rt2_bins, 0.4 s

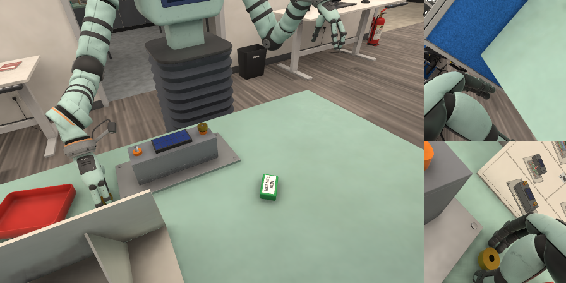R 545 -419 864, 0 0 -100, 100 1 0, 35, tips 13 15 104, 18 62 105, 3 63 105. L 414 328 1054, 0 0 -100, -100 0 0, 81, tips 13 10 103, 18 -89 104, 3 -90 105. Base. Camera 1010 -301 1293, -75 27 -60, 40 91 -9

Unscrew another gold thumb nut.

0 128 129 147 128 128 128 135 128 128 128 128 129 128 128 128 128 128 128 128 128 128 128 0 128 128 128 128 128 128 128 128 128 128 128 128
